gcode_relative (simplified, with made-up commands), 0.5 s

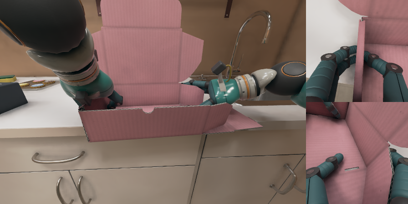R 512 -99 937, 38 85 -36, 90 -25 36, 62, tips 0 -37 145, 12 46 147, -12 40 147. L 492 123 934, 66 12 -74, 9 -99 -7, 5, tips 0 18 144, 12 -5 146, -12 -4 146. Base. Head -3 24. Camera 199 -4 1072, 92 -4 -40, -5 -100 0

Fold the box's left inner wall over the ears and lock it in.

T1 G91 G1 X0.0 Y0.0 Z0.0 A0.0 B0.0 C0.0 S63.0
T2 G91 G1 X0.3 Y0.0 Z-0.2 A0.4 B-4.8 C-0.7 S0.3
